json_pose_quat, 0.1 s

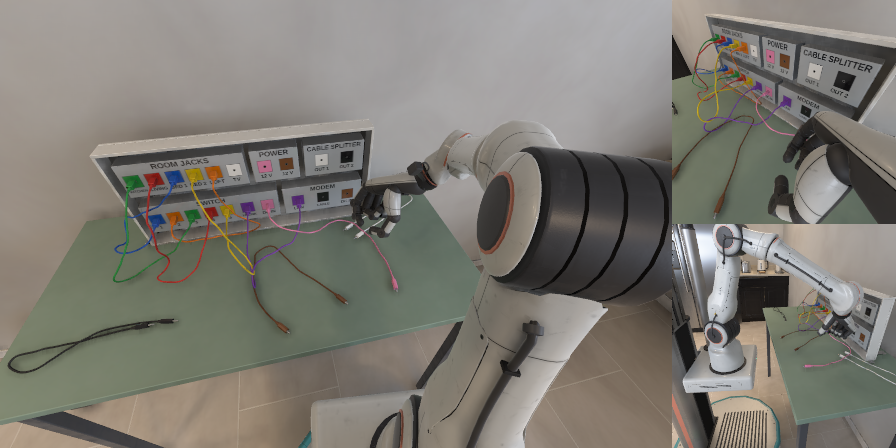R 528 20 134, -34 37 -87, 85 51 -11, 12, tips 24 43 154, 25 90 157, 9 61 105, -14 57 94, -30 55 84. Base. Camera 23 148 660, 71 -7 -70, -10 -100 0
{"arm": {"position": [0.528, 0.020, 0.134], "rotation": [0.248, -0.489, -0.833, -0.079], "gripper": 0.012, "thumb": [0.024, 0.043, 0.154], "index": [0.025, 0.090, 0.157], "middle": [0.009, 0.061, 0.105], "ring": [-0.014, 0.057, 0.094], "little": [-0.030, 0.055, 0.084]}, "base": [0.000, 0.000, 0.000]}

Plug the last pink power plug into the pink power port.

{"arm": {"position": [0.523, 0.013, 0.126], "rotation": [0.256, -0.418, -0.869, -0.063], "gripper": 0.011, "index": [0.025, 0.090, 0.156], "middle": [0.009, 0.062, 0.105], "ring": [-0.014, 0.057, 0.093], "little": [-0.030, 0.056, 0.084]}}
